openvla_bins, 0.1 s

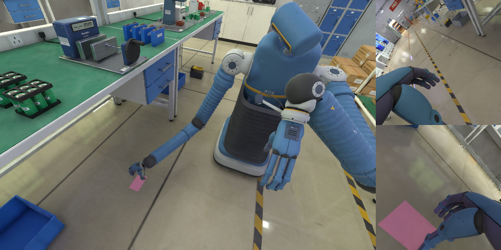R -363 377 1240, -8 74 67, -94 -28 20, 76, tips 15 -3 142, 23 87 142, 6 87 142, -11 88 137. L 239 121 513, -7 74 66, 35 -60 72, 116, tips 15 27 139, 23 -111 142, 6 -111 142, -10 -112 137. Camera 1181, 8 -74 -67

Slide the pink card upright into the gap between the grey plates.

129 131 130 128 127 129 166 128 128 128 128 128 128 128 128 128 128 128 128 128 128 128 128 128 128 255 128 128 128 128 128 128 128 128 128 128 128 128
